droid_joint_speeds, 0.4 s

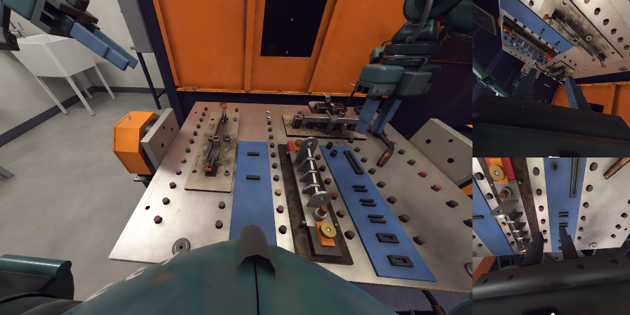R joints 120 49 -103 93 -64 107 35, 433 -265 181, -18 -3 -98, 17 -99 0, 29. L joints 103 65 -66 92 -48 93 -22, 432 248 300, 10 -71 -70, 92 34 -22, 52. Torso joints 252. Base. Head 5 45. Camera 110 7 383, 70 6 -71, 9 -100 0

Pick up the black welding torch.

[0.00, 0.00, 0.00, 0.00, 0.00, 0.00, 0.00, 0.74, 0.00, 0.00, 0.00, 0.00, 0.00, 0.00, 0.00, 0.53, 0.000, 0.031, -0.139, 0.139, 0.00, 0.00]
